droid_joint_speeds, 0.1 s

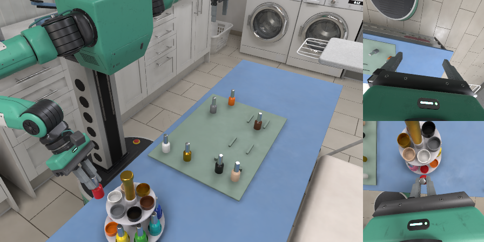R joints 112 108 -115 124 -101 62 9, 434 -529 143, 48 8 -88, 17 -99 0, 15. L joints 107 91 -78 133 110 -111 45, 338 421 310, 1 0 -100, 0 100 0, 110. Torso joints 612. Base. Camera 881 -823 721, -41 68 -61, 86 52 1

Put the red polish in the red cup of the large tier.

[0.03, -0.07, -0.14, -0.07, -0.05, -0.11, 0.02, 1.00, 0.01, 0.00, 0.00, 0.00, 0.01, -0.01, 0.00, 0.00, -0.002, 0.000, 0.000, 0.00]
